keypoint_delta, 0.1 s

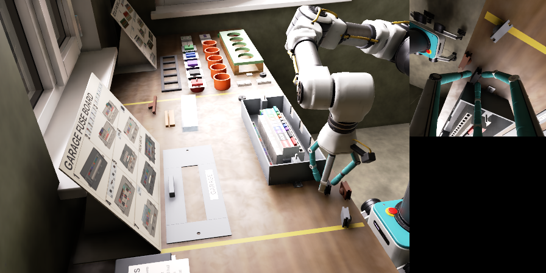R 266 639 714, -1 98 20, -100 0 -6, 27, tips 0 -24 199, 15 9 199, -15 9 199. Base. Camera 666, -3 56 83, 100 6 0

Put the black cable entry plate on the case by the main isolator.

R500500500495499500504499500t500503502i498499500m502499500 B500500500
